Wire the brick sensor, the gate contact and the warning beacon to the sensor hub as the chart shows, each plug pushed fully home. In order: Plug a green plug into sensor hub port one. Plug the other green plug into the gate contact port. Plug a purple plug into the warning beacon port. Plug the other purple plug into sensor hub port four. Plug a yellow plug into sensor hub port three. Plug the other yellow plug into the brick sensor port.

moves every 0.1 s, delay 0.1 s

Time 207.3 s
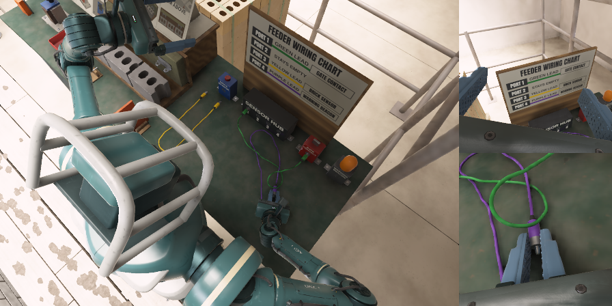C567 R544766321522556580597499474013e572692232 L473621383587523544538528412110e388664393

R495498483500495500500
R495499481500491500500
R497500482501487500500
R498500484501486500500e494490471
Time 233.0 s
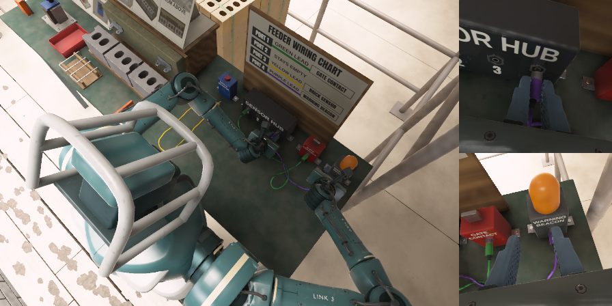C567 R589729328551565556574499433037e576663231 L546755377554559560574500433014e464680378

L505500506
L506500507
L507500508
L508500509
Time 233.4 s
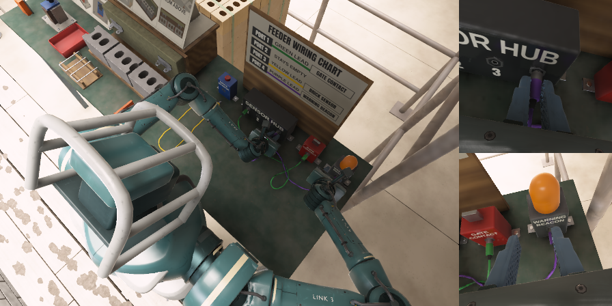C567 R589729328551565556574499433037e576663231 L547755378554559560574500433014e464680378

L508500509
hold
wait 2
L503500504
L501499501e502497499
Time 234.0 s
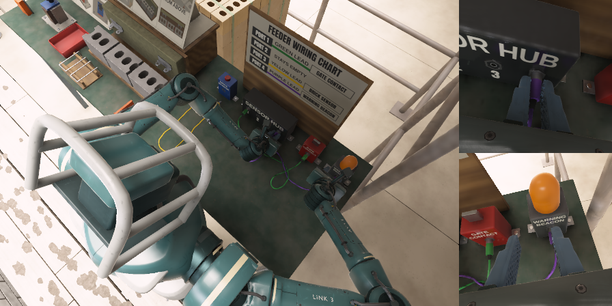C567 R589729328551565556574499433037e576663231 L547755378554559560574500433014e464680378

L500499500
L499499499
hold
hold
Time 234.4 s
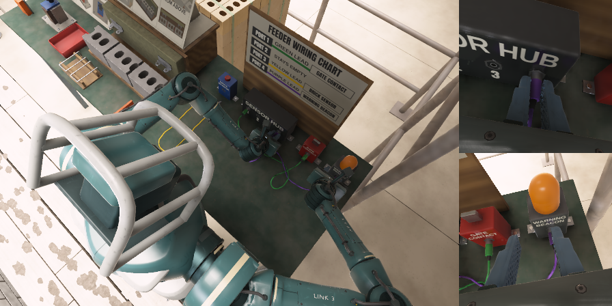C567 R589729328551566556574499433037e576663231 L547755378555559560574500433014e465679378

hold
L499499499500499500524
hold
hold
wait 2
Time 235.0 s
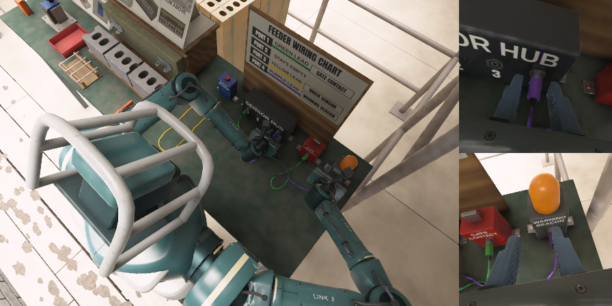C567 R589729328551565556574499433037e576663231 L547754378554559560575500433038e465679377

hold
L499497498
L496491495
L488482495
